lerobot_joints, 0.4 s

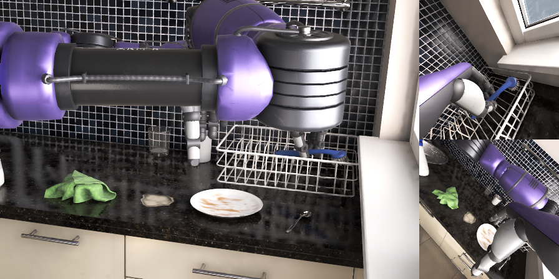R joints 94 36 -86 113 -100 58 -160, 666 -31 225, 1 0 -100, 50 87 0, 168, tips 26 -19 216, 37 182 218, 7 183 219, -22 184 213, -49 181 180. L joints 81 0 -74 39 31 -61 63, 1131 69 122, 19 -1 -98, -95 -25 -18, 12, tips 26 -58 217, 41 -95 219, 10 -98 219, -18 -75 98, -38 -73 89. Torso joints 507. Camera -12 -1170 614, 52 81 -27, 85 -53 4
{"right_j1.pos": 93.6, "right_j2.pos": 35.6, "right_j3.pos": -86.3, "right_j4.pos": 112.7, "right_j5.pos": -100.1, "right_j6.pos": 58.4, "right_j7.pos": -159.5, "right_grip.pos": 100, "right_thumb_x.pos": 26.3, "right_thumb_y.pos": -18.5, "right_thumb_z.pos": 216.2, "right_index_x.pos": 36.8, "right_index_y.pos": 182.4, "right_index_z.pos": 218.3, "right_middle_x.pos": 7.0, "right_middle_y.pos": 183.1, "right_middle_z.pos": 219.3, "right_ring_x.pos": -21.9, "right_ring_y.pos": 183.8, "right_ring_z.pos": 212.8, "right_little_x.pos": -49.1, "right_little_y.pos": 180.8, "right_little_z.pos": 180.0, "left_j1.pos": 80.9, "left_j2.pos": -0.5, "left_j3.pos": -73.9, "left_j4.pos": 38.9, "left_j5.pos": 31.3, "left_j6.pos": -61.4, "left_j7.pos": 63.2, "left_grip.pos": 7, "left_thumb_x.pos": 26.4, "left_thumb_y.pos": -58.1, "left_thumb_z.pos": 217.3, "left_index_x.pos": 40.9, "left_index_y.pos": -95.1, "left_index_z.pos": 218.9, "left_middle_x.pos": 10.3, "left_middle_y.pos": -98.5, "left_middle_z.pos": 218.9, "left_ring_x.pos": -17.6, "left_ring_y.pos": -75.4, "left_ring_z.pos": 98.0, "left_little_x.pos": -38.5, "left_little_y.pos": -72.9, "left_little_z.pos": 88.6, "t1.pos": 506.6}

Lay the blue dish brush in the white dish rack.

{"right_j1.pos": 93.6, "right_j2.pos": 35.6, "right_j3.pos": -86.3, "right_j4.pos": 112.7, "right_j5.pos": -100.0, "right_j6.pos": 58.4, "right_j7.pos": -159.6, "right_grip.pos": 100, "right_thumb_x.pos": 26.1, "right_thumb_y.pos": -18.5, "right_thumb_z.pos": 216.2, "right_index_x.pos": 36.9, "right_index_y.pos": 182.3, "right_index_z.pos": 218.3, "right_middle_x.pos": 6.9, "right_middle_y.pos": 183.1, "right_middle_z.pos": 219.3, "right_ring_x.pos": -22.0, "right_ring_y.pos": 183.8, "right_ring_z.pos": 212.8, "right_little_x.pos": -49.1, "right_little_y.pos": 180.7, "right_little_z.pos": 180.1, "left_j1.pos": 80.6, "left_j2.pos": -5.1, "left_j3.pos": -78.6, "left_j4.pos": 29.6, "left_j5.pos": 33.8, "left_j6.pos": -56.0, "left_j7.pos": 63.9, "left_grip.pos": 0, "left_thumb_x.pos": 26.6, "left_thumb_y.pos": -73.2, "left_thumb_z.pos": 213.2, "left_index_x.pos": 40.0, "left_index_y.pos": -88.5, "left_index_z.pos": 217.0, "left_middle_x.pos": 9.9, "left_middle_y.pos": -90.7, "left_middle_z.pos": 215.8, "left_ring_x.pos": -18.0, "left_ring_y.pos": -75.9, "left_ring_z.pos": 97.6, "left_little_x.pos": -37.7, "left_little_y.pos": -72.8, "left_little_z.pos": 88.5, "t1.pos": 506.0}
